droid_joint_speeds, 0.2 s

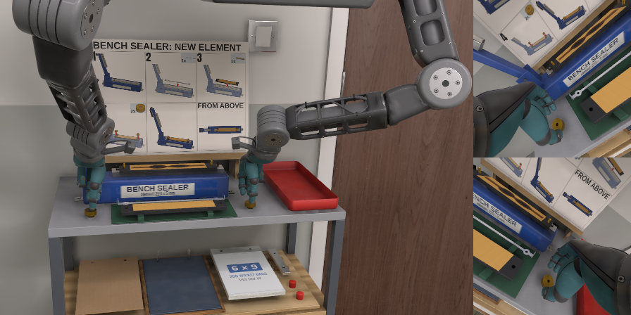R joints -24 19 -63 103 -50 -65 80, 156 -1 37, 0 1 -100, 100 0 0, 38, tips 15 20 124, 24 74 125, 6 74 125, -10 41 66. L joints -62 26 4 114 -11 -19 33, 158 367 41, -1 10 -99, -100 0 1, 39, tips 15 -20 124, 24 -74 125, 6 -74 125, -10 -40 66. Torso joints 566. Base. Camera -1015 331 504, 93 -23 -29, -23 -97 4

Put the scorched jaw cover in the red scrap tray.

[-0.08, 0.13, 0.01, 0.34, 0.03, 0.08, 0.02, 0.60, 0.000, 0.000, 0.000, 0.000, 0.000, 0.000, 0.000, 0.000, 0.000, 0.000, 0.000, 0.000, -0.03, -0.30, -0.13, 0.59, -0.34, -0.73, -0.23, 0.60, 0.000, 0.000, 0.000, 0.000, 0.000, 0.000, 0.000, 0.000, 0.000, 0.000, 0.000, 0.000, -0.001, 0.000, 0.000, 0.00]
